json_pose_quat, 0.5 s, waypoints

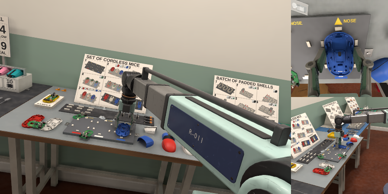R 345 -622 828, 2 0 -100, -100 0 -2, 57. Camera 290 207 1275, -2 -94 -33, -99 -3 16
{"arm": {"position": [0.345, -0.622, 0.828], "rotation": [0.007, -0.708, 0.706, -0.004], "gripper": 0.057}}

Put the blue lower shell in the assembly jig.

{"arm": {"position": [0.345, -0.622, 0.825], "gripper": 0.073}}
